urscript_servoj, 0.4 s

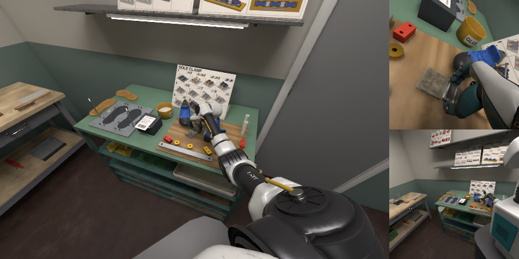R joints 38 20 60 35 -66 -31, 610 -368 30, 0 1 -100, 95 31 0, 48, tips 15 17 124, 23 80 125, 6 80 125, -10 40 66, -21 39 59. Torso joints 415. Base. Head -30 45. Camera 66 -45 670, 61 -35 -71, -50 -87 0
servoj([0.6546, 0.3506, 1.0540, 0.6026, -1.1561, -0.5342])
rq_move(127)
set_thumb([0.015, 0.017, 0.124])
set_index([0.023, 0.080, 0.125])
set_middle([0.006, 0.080, 0.125])
set_ring([-0.010, 0.040, 0.066])
set_little([-0.021, 0.039, 0.059])
set_torso([0.415])
set_base([0.000, 0.000, 0.0000])
set_head([-0.5242, 0.7845])

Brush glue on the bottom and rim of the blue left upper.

servoj([0.6568, 0.3492, 1.0381, 0.6046, -1.1444, -0.5429])
rq_move(112)
set_thumb([0.015, 0.012, 0.124])
set_index([0.023, 0.082, 0.125])
set_middle([0.006, 0.081, 0.125])
set_ring([-0.010, 0.040, 0.067])
set_little([-0.021, 0.039, 0.060])
set_head([-0.5223, 0.7844])
